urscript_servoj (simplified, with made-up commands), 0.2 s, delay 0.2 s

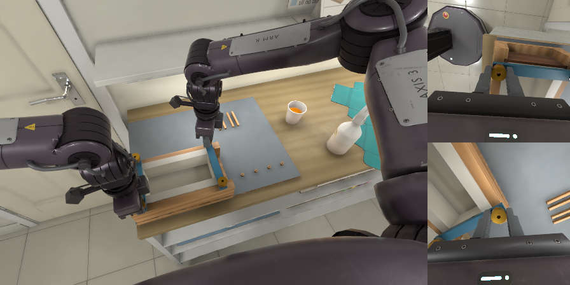R joints 103 23 -118 89 -67 12 -91, 515 -112 123, 0 0 -100, 92 -40 0, 27. L joints 104 34 -115 124 -69 0 89, 361 113 122, 0 0 -100, 100 4 0, 25. Torso joints 815. Base. Head -16 54. Camera 127 -20 656, 56 -16 -81, -28 -96 0
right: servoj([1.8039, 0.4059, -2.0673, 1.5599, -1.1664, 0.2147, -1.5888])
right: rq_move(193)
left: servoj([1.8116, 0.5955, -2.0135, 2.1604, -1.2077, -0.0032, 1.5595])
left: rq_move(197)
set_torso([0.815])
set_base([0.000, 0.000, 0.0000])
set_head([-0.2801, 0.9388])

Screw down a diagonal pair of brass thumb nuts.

right: servoj([1.7472, 0.4317, -1.9816, 1.5496, -1.2342, 0.1625, -0.7613])
right: rq_move(254)
left: servoj([1.8875, 0.5643, -2.0960, 2.1684, -1.1343, 0.0279, 0.7013])
left: rq_move(254)
set_torso([0.814])
set_base([0.000, 0.000, -0.0001])
